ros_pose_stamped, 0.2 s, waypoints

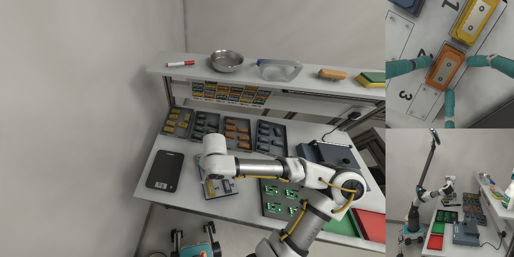R 493 -114 52, -1 3 -100, 1 100 3, 55, tips 0 -34 200, 29 17 199, -29 17 200. Base. Camera 314 -18 736, 56 -9 -82, -16 -99 0
pose: {position: {x: 0.4933, y: -0.1141, z: 0.0521}, orientation: {x: -0.004, y: -1.000, z: -0.014, w: 0.007}}
gripper: {position: 0.0546}
thumb: {thumb_x: 0.0000, thumb_y: -0.0343, thumb_z: 0.1995}
index: {index_x: 0.0290, index_y: 0.0168, index_z: 0.1994}
middle: {middle_x: -0.0290, middle_y: 0.0166, middle_z: 0.1997}
base: {forward: 0.0000, left: 0.0000, turn_left: 0.000}

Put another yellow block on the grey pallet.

pose: {position: {x: 0.5020, y: -0.1092, z: 0.0783}, orientation: {x: 0.017, y: -1.000, z: -0.008, w: 0.007}}
gripper: {position: 0.0552}
thumb: {thumb_x: 0.0000, thumb_y: -0.0342, thumb_z: 0.1995}
index: {index_x: 0.0290, index_y: 0.0173, index_z: 0.2000}
middle: {middle_x: -0.0289, middle_y: 0.0168, middle_z: 0.1997}
base: {forward: 0.0000, left: 0.0001, turn_left: 0.000}
